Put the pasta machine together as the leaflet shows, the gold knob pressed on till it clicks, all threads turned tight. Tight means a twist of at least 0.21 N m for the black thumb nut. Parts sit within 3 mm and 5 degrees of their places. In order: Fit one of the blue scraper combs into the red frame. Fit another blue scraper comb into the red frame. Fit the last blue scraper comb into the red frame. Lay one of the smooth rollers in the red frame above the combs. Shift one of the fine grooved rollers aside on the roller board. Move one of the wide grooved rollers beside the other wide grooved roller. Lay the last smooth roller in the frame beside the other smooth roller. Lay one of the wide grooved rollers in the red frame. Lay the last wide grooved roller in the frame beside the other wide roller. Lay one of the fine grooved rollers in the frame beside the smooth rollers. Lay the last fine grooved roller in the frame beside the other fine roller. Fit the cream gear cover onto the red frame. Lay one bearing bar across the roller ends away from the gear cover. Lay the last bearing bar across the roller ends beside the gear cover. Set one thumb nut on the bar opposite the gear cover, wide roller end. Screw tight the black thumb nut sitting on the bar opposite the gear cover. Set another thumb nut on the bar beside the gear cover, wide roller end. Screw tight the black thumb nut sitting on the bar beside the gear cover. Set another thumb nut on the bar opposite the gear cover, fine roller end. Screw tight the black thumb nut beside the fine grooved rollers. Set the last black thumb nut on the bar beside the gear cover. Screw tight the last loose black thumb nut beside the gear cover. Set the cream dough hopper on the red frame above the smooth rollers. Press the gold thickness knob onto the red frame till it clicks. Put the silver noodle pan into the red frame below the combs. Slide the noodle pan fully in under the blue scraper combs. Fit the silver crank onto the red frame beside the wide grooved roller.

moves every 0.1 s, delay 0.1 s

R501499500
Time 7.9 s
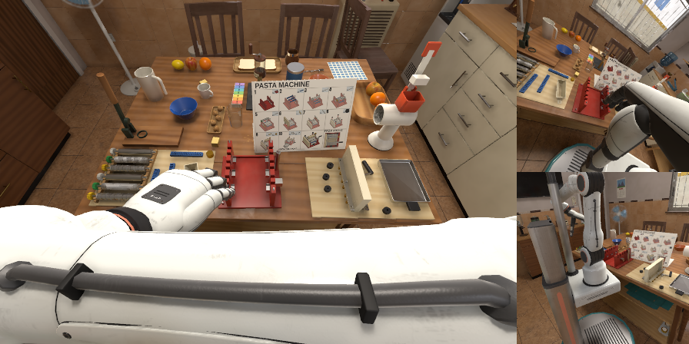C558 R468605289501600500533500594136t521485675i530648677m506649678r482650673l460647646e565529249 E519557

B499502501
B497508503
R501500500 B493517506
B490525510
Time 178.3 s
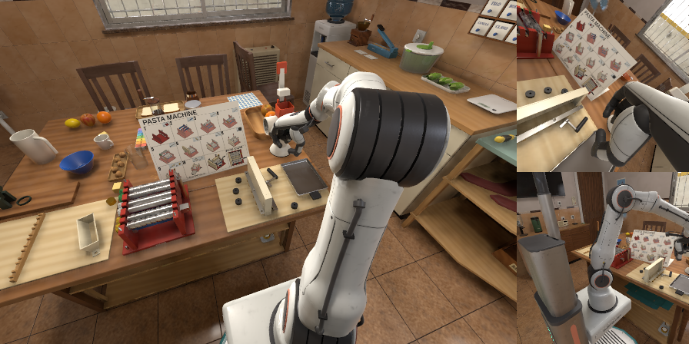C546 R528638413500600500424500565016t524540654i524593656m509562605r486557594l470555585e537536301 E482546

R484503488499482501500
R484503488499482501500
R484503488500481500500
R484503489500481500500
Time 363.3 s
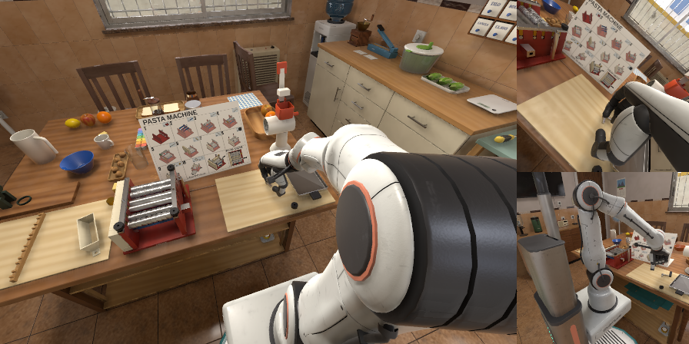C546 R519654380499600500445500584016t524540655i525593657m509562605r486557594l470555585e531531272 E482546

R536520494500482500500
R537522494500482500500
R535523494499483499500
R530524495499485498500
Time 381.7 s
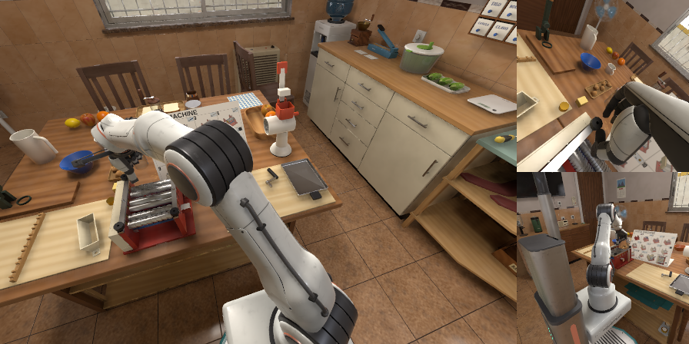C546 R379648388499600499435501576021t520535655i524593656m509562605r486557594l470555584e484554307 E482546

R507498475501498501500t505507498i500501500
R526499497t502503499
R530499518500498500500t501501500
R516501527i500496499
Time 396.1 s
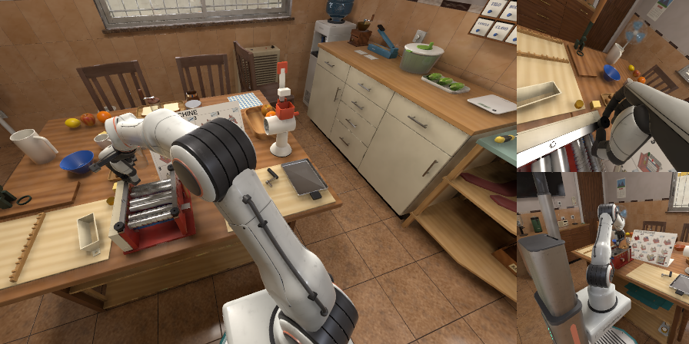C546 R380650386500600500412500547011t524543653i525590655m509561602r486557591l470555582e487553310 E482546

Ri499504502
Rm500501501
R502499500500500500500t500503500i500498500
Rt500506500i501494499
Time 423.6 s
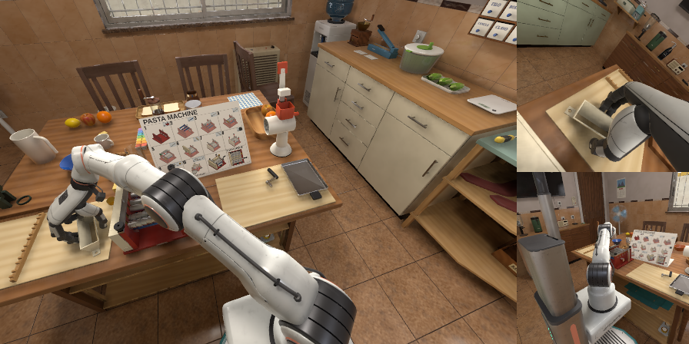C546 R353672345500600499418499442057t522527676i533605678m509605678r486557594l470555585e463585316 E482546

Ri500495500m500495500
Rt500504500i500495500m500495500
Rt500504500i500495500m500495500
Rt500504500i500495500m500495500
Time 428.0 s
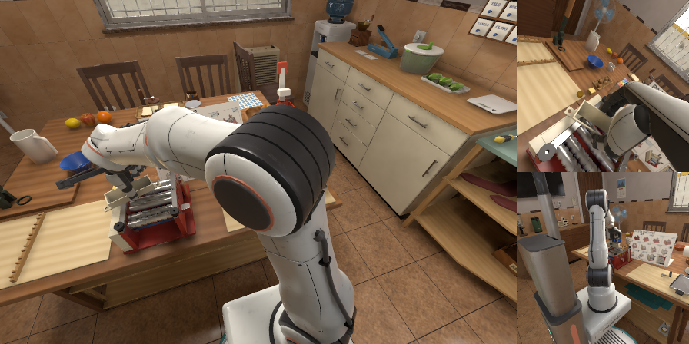C546 R401636363498600499443500582036t522536676i534593678m509593677r485561580l469560572e507536287 E482546

R519493507501518498500
R518493506501516499500
R515494505501514499500
R509496503500508498500
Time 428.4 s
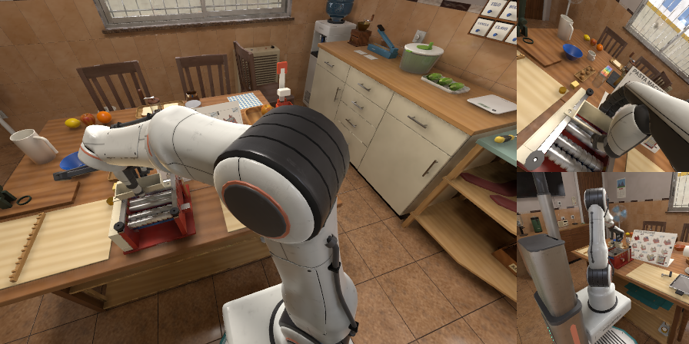C546 R408633366499600500467499594036t522536676i534593678m509593677r485561580l469560572e509535286 E482546

hold
hold
hold
hold
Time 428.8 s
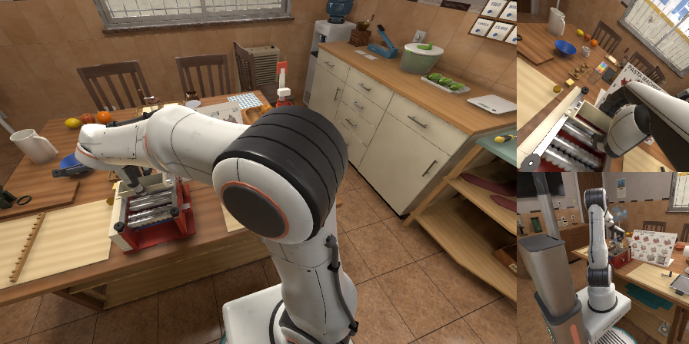C546 R409633366500600500467500594036t522536676i534593678m509593677r485561580l469560572e509535286 E482546

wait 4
R501500500
hold
hold
hold
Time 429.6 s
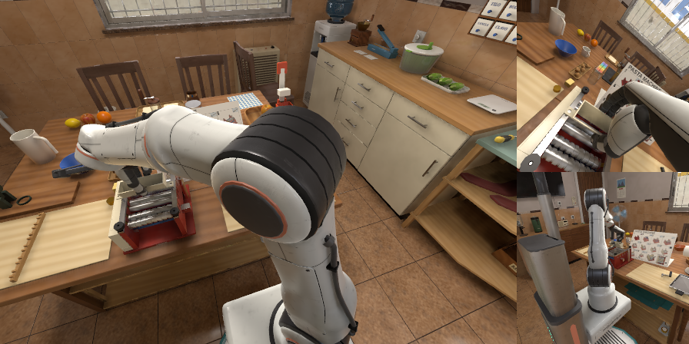C546 R408634367500600500467500594036t522536676i534593678m509593677r485561580l469560572e508535286 E482546

R501504500501500501500
R501510501502500502500
R501512500
R501510500
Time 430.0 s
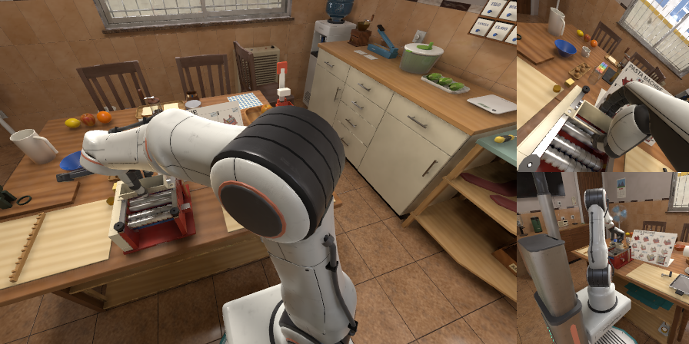C546 R408638367499600502467498594036t522536676i534593678m509593677r485561580l469560572e508535286 E482546

R501510499
R501509500
R502506499
hold
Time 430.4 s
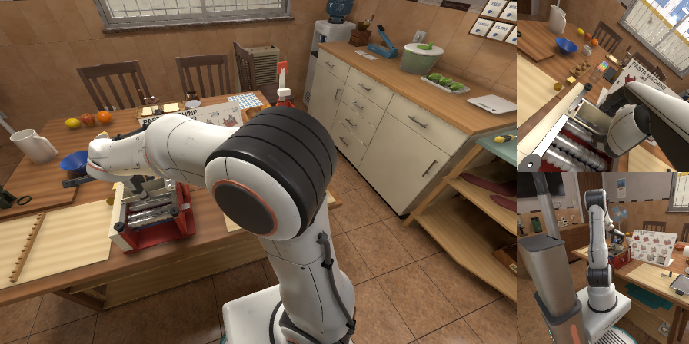C546 R408642367499600502467498594035t522537676i534593677m509593677r485561580l469560572e507536287 E482546

hold
Rt501510498i499495499m500495499
Rt500503500i500498500m500498500
Rt500499500i500501500m500501500
Rt500499500i500501500
Rt500498500i500502500m500502500
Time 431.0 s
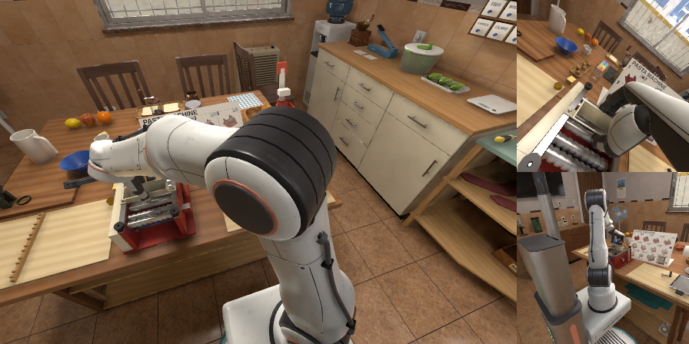C546 R408642367499600502467498594038t522535676i534595678m509595678r485561580l469560572e507536287 E482546

Rt500498500i500502500m500502500
Rt500494500i500507500m500507500r500499502l500499502
Rt500489500i500512500m500513500r501496505
Rt500491500i500511500r500497509l501497507
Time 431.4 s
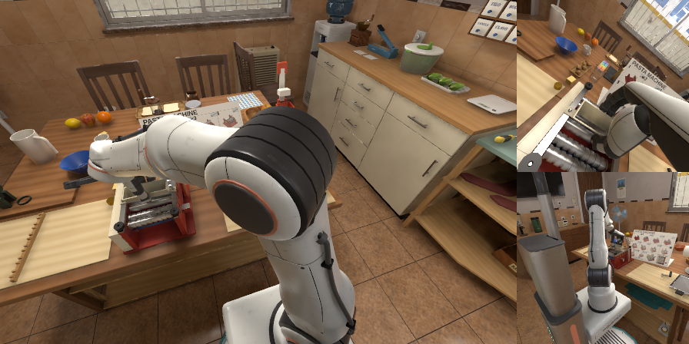C546 R408642367499600502467498594052t522529676i534602678m509602678r486559582l468559574e507536287 E482546

R501499500r500500506l502496506
Rt499499500r500500504l501498507
Rr500500503l501499505
Rr500500503l500501504
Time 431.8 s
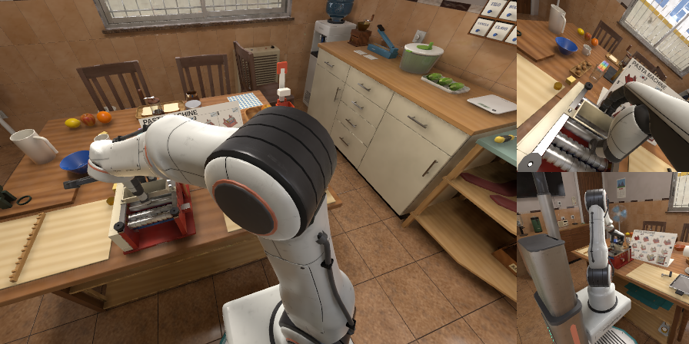C546 R408642367499600502467498594063t521524676i534609678m509609678r486558589l469555581e507536287 E482546

Rr500500503l501500503
Rr500500503
hold
hold
hold
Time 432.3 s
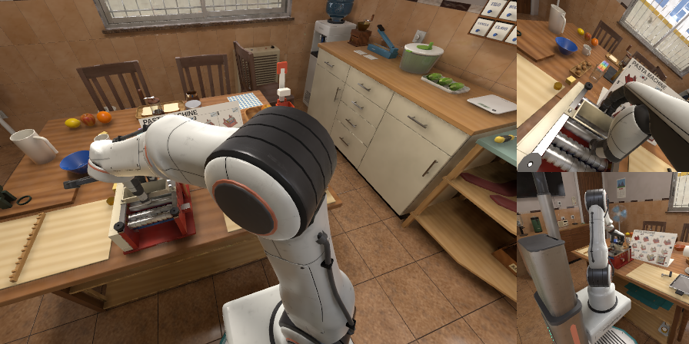C546 R408642367499600502467498594063t521524676i534609678m509609678r486557593l470555585e507536287 E482546

R501497500
R501489500
R498481501t500502500i500498500m500498500
R486479504500498500500t500508500i500492500m500492500
R472483509500496500500t500511500i500488500m500488500
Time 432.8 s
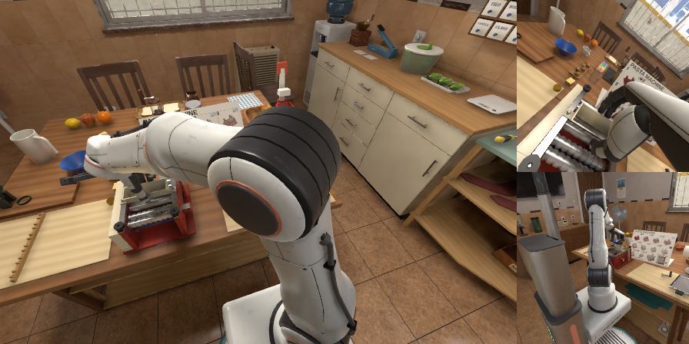C546 R407636368498600502467498594061t521525676i534607678m509607678r486557593l470555585e506536287 E482546

R462488512499494499500t500506500i500494500m500495500
R456490515500493500500i500501500m500501500l500500499
R453492517501493501500t505518498i499501499m500501499r500500496l500500497
R454500518500494501500t503517498l501500496
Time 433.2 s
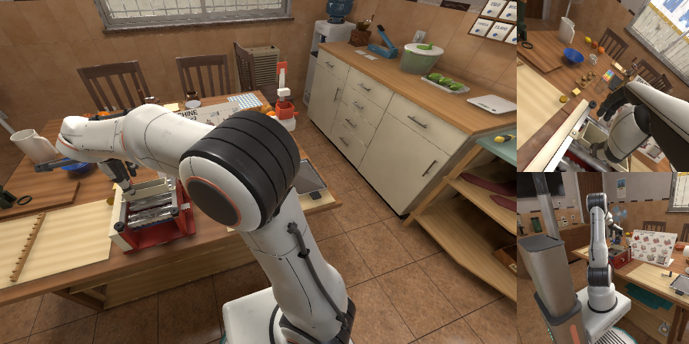C546 R390631372500600500458500591066t518514677i534601678m509601678r486557593l470555584e493543294 E482546

R457509518501494502500t506528498r500500496l501501496
R460520519502495502500t506538499r500500496l501501496
R466532516501496502500t503522498i500499500m500499500r500501496l500501497
R471538510501496502500t501508499i500497500m500497500r500501496l500501497
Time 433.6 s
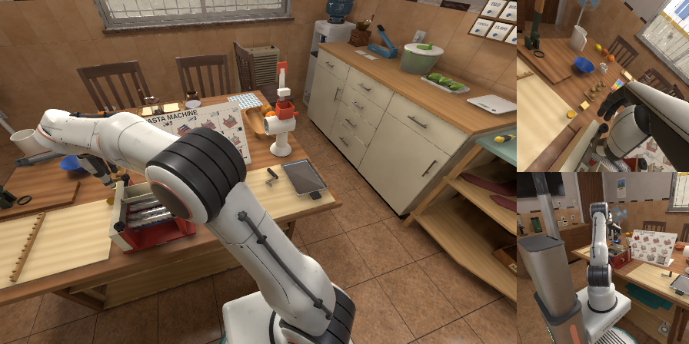C546 R370641379501600499450501587041t522537675i533599677m509600677r486558587l470556578e479555302 E482546

R473538508501496502500t500497501i501499501m500497501r500499507l500499506
R474538508501496502500t499498501i501499501
R477537507501496502500i500501501m500500501
R482535506t500508499i499497499m500497499r500501499l500501499
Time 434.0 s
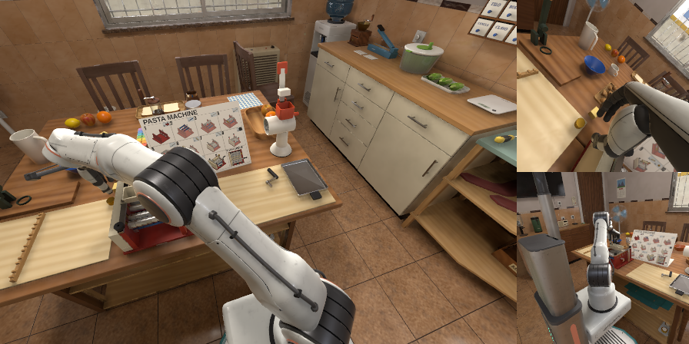C546 R360656382501600499445501584040t522536676i534598678m509597678r486557593l470555584e469569308 E482546

R490528503501499502500t500500501i500499500m500499500r500501501l500500501
R497521501t500505499i500496499m500496499r500501499l501500499
R501511500t500496501i501500501m500501501r500500502l501499501
hold
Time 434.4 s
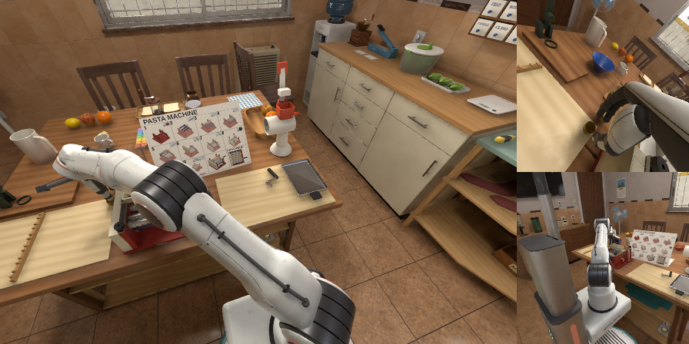C546 R356667383500600500444501583033t522541676i533595677m509594677r486558593l470556584e465574309 E482546

Rl500500501
hold
hold
R497502496
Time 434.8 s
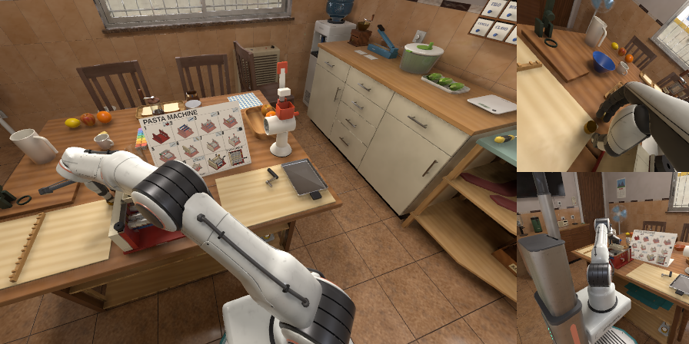C546 R356668383500600500444500583038t522537677i534596678m509596678r486557594l470555585e466574309 E482546

R494507493500499500500
R495510494
R499511497
R501510499
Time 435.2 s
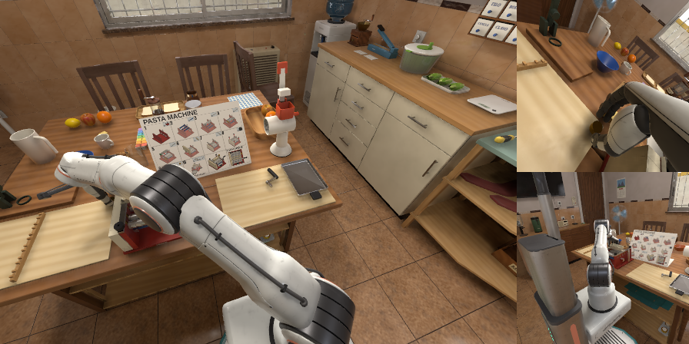C546 R354673381500600500443500582038t522537677i534596678m509596678r486557594l470555585e464576309 E482546

R501510500
R501506500
hold
hold
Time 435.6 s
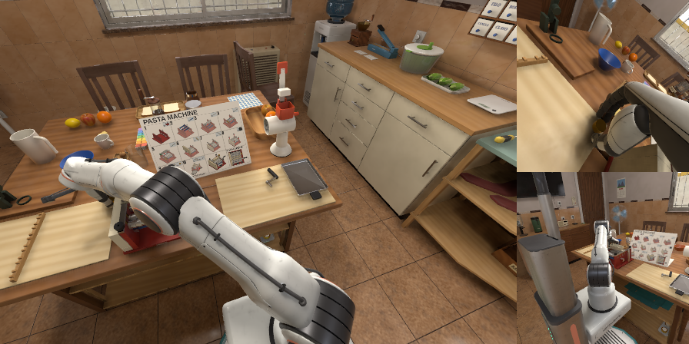C546 R353675382500600500443500582038t522537677i534596678m509596678r486557594l470555585e463577310 E482546

Rt500503500i500496500m500497500
Rt500505500i500494500m500495500
Rt500505500i500494500m500495500
Rt500505500i500493500m500495500
Rt500505500i500494500m500495500
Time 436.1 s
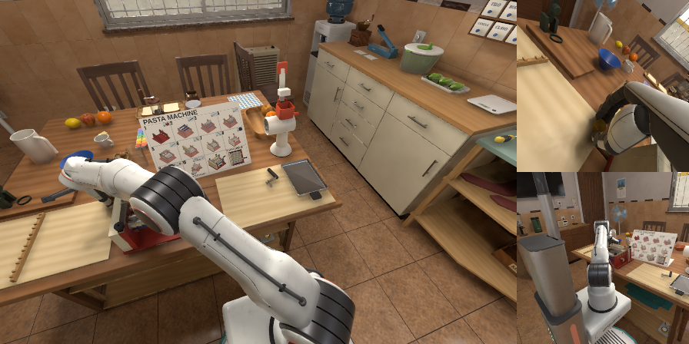C546 R353675382500600500443500582028t522541677i534589679m509590678r486557594l470555585e463578310 E482546

Rt500505500i500496500m500494500
Rt500503499i499497499m500499499
Rt500512497i498493498m500496498r500500498l500500498
Rt501521494i498489497m499492496r500500496l501500496
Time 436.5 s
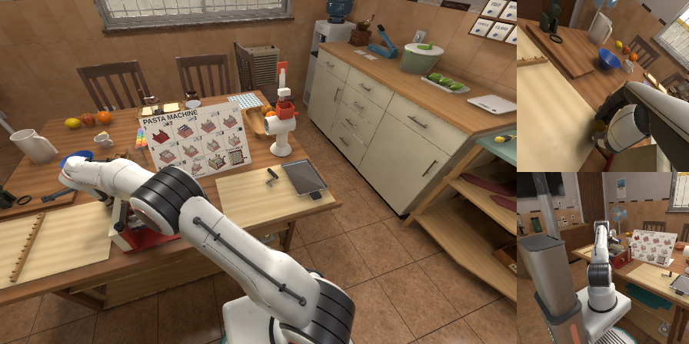C546 R353675382500600500443500582025t522541677i534587679m509588678r486557594l470555584e463578310 E482546

Rt502527491i498486495m499489495r500500496
Rr500500496l501501496
Rt503526492i497486495m500488495r499500496l501501496
Rr499500496
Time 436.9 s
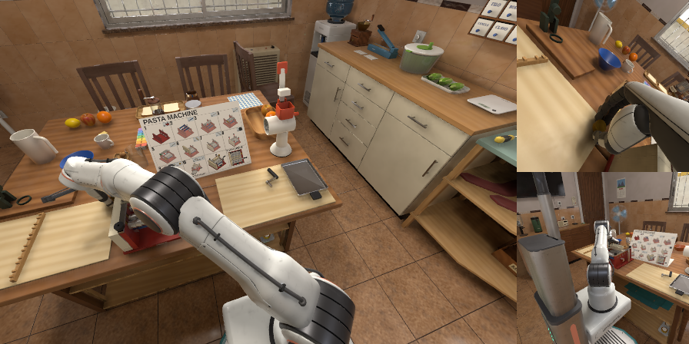C546 R354675382500600500443500582022t521543676i534586678m509587677r486557588l470556579e463578310 E482546

Rr500501496l500501497
Rr500501496l500501497
R501498499
R501489499r500501496l500501497
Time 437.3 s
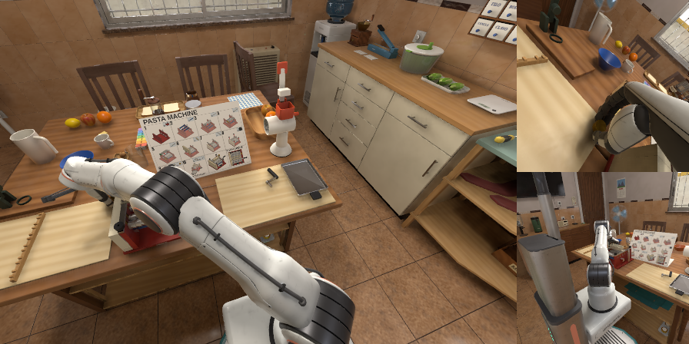C546 R354675381500600500443500582022t521543677i534586678m509587677r486558583l470558575e463578310 E482546

R502478499
R504467500
R507461500r499502499l500501499
R510455500
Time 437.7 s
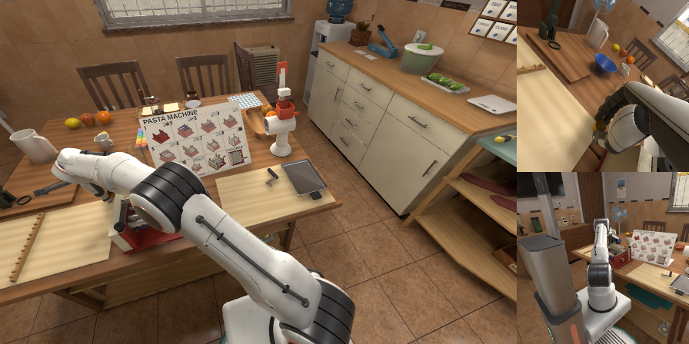C546 R355663382500600500443500582022t521543677i534586678m509587677r486559580l469559573e466572308 E482546

R512449500
R514446500t504526492r500502499
R517448500
R525454501
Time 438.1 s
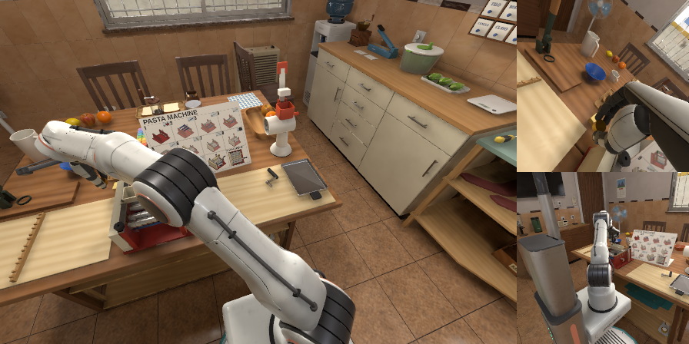C546 R362638382499600500443499582022t521543677i534586678m509587677r486561580l469559572e473562306 E482546

R534460502
R544471503
R550483503
R553492504499501499500
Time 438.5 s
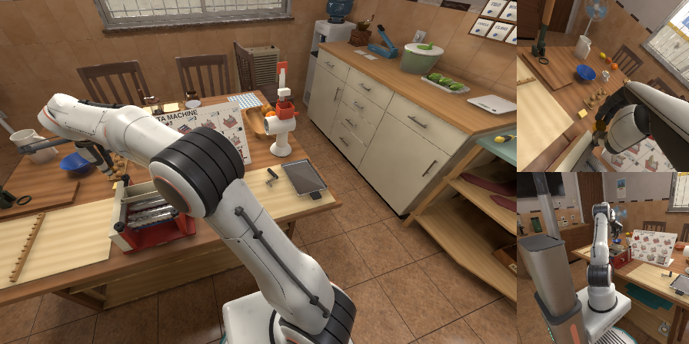C546 R378628383499600500443499582022t521543677i534586678m509587677r486561579l469559572e487549301 E482546

R554497504
R554500503
R555499504
R555498504
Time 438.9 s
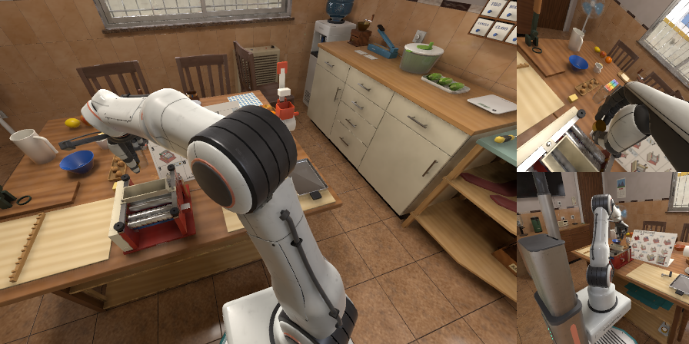C546 R401628385499600500444499583022t521543677i534586678m509587677r486561579l469559572e503539296 E482546

R554500504
R552508503
R546514503
R535516503
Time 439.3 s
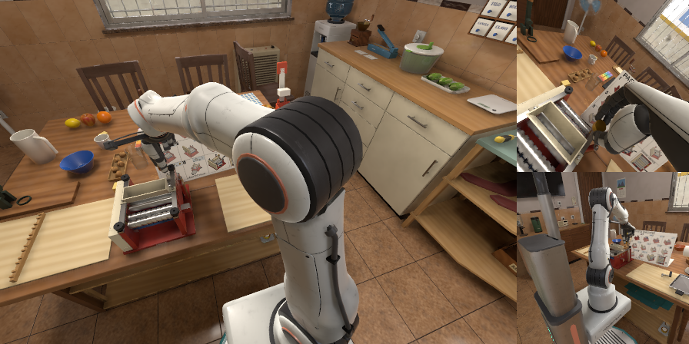C546 R423631386499600500444500583022t521543677i534586678m509587677r486561579l469559572e514535290 E482546

R524514502
R512508500
hold
hold
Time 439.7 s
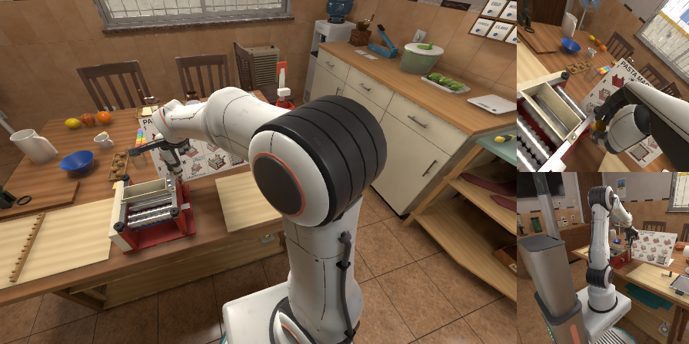C546 R430635387499600499444500583022t521543677i534586678m509587677r486561579l469559572e516534289 E482546

hold
hold
hold
hold
R501504499499501500500
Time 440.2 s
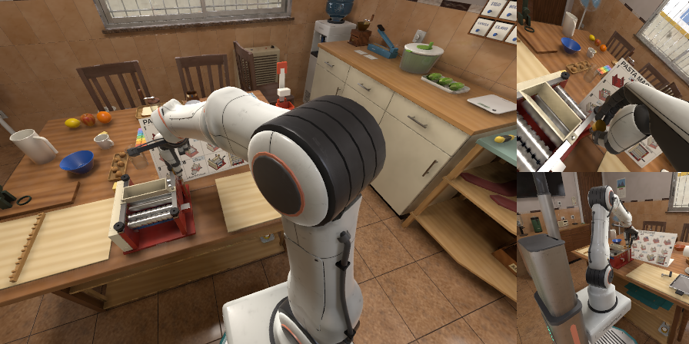C546 R429635387500600499444500583022t521543677i534586678m509587677r486561579l469559572e516534289 E482546

R500508499498501499500
R500510499
R501508500
R502507499m499489496
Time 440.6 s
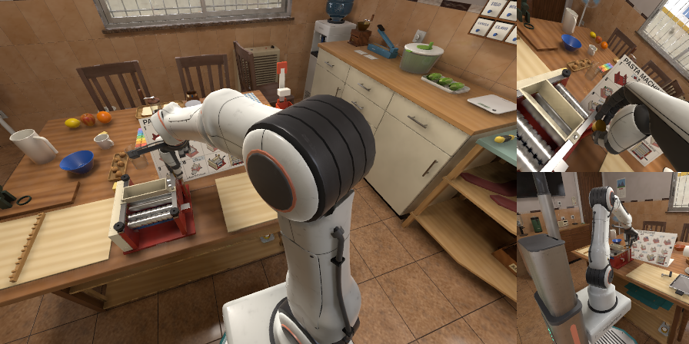C546 R429639387501600497445503583022t521543677i534586678m509587677r486561579l469559572e515535291 E482546

R501505500
R501505500
R501505500
hold
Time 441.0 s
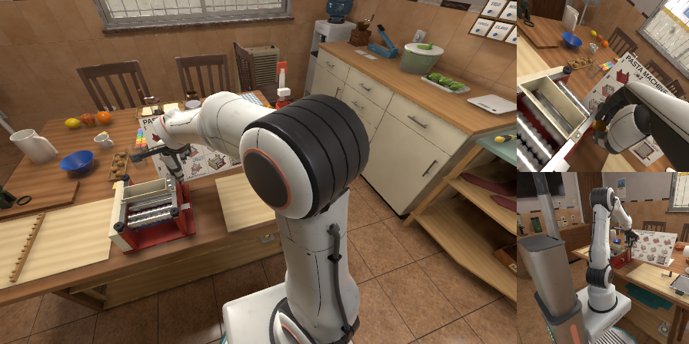C546 R429642387501600497445503583022t521543677i534586678m509586678r486561579l469559572e514535292 E482546

hold
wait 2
R501499499t504531490i498484495m500487495
R501502499t505538486i497480493m499484493
R501504499t505539485
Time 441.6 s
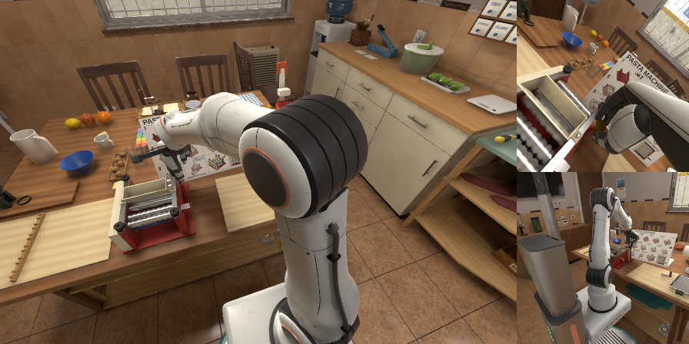C546 R429643387501600498445502583021t521543677i535586678m509587678r486561579l469559572e514535292 E482546

R501506499i496480492m499483492
R502509499m500484493
R502510499
R502510499499500500500
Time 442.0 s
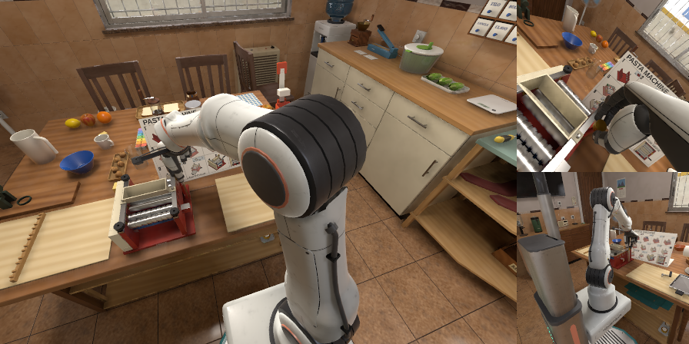C546 R429643387500600498444502583020t521544676i535585678m508586677r486561579l469559572e513535293 E482546

R502510499
R502511499
Rt504538485m499484492
hold
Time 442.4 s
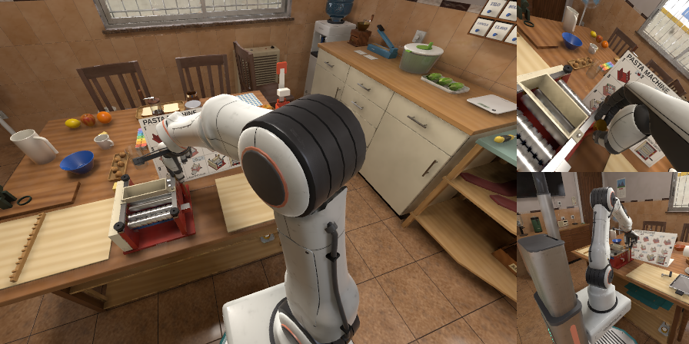C546 R429644387499600498444501583020t521544676i535584677m508585677r486561579l469559572e513535293 E482546

hold
R501502500
R501504499t504530490i496486495m500488495
Rt501510498i499495499m500495499
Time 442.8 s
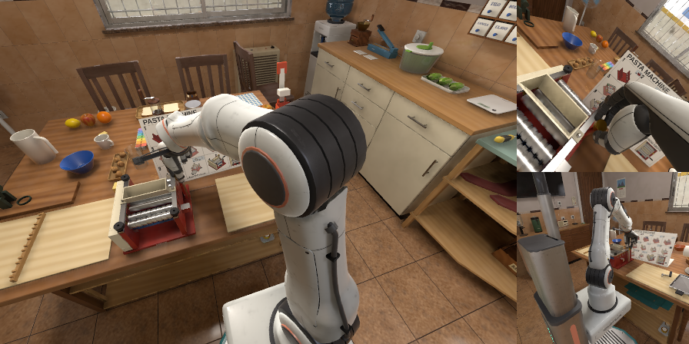C546 R429644387500600498444502583020t520543676i535584677m507585677r486561579l469559572e513535293 E482546

Rt500499500i500501500m501500500
Rt500499500m500501500
Rt500499500i500502500m500502500
Rt500499499i500503500m500502499
Rt501496500i500509501m500506500r500499502l500499502
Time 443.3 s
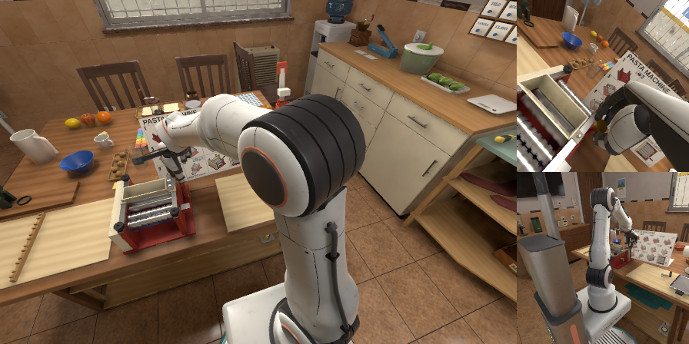C546 R429644387500600498444502583026t520540676i535585677m507588677r486561580l469559572e513535293 E482546

Rt501495500i500512501m501507500r500500505
Rt501497500i500513502m501505501r500497508l501497507
Rt501500500i499513502m501503501r500499504l501499504
Ri499511502r500496506l501498507
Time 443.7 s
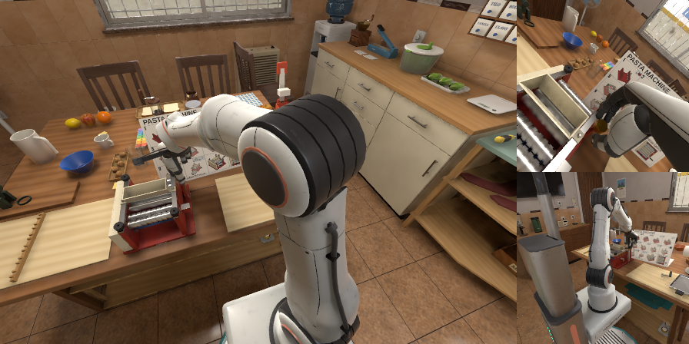C546 R429644387500600498444502583036t521536676i534592677m508594678r486559587l469557578e513535293 E482546

Ri499510502r500498507l501499506
Rt500501500i500509502
hold
Ri501508502l500500501
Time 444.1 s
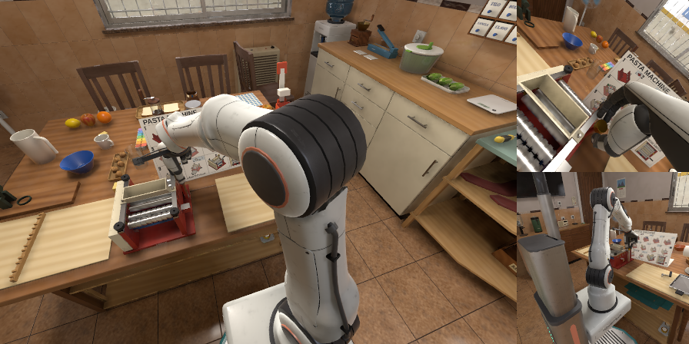C546 R429644387499600498444501583037t521538676i532596677m509595678r486557593l470556584e513535292 E482546

R502503500
R503495500i502507502
R505487500t500496500i502510502m500504500
R518483500500501499500t500495500i501503500m500505500
R533486499500502500500i500498499
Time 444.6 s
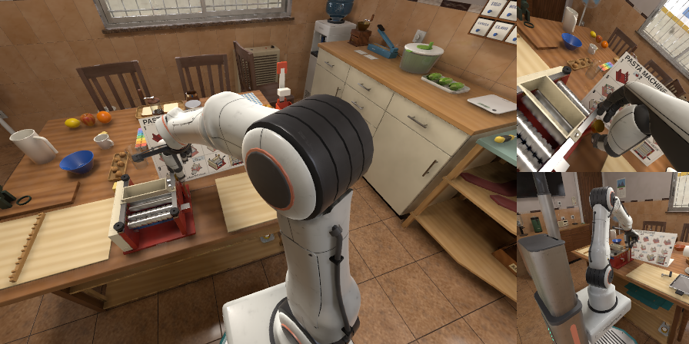C546 R433639387500600498445502583046t521535676i535605679m509598678r486557594l470556585e516534290 E482546

R545492500500503500500i499495499
R550495500501503500500
R552495500501503500500
R552495500500503499500
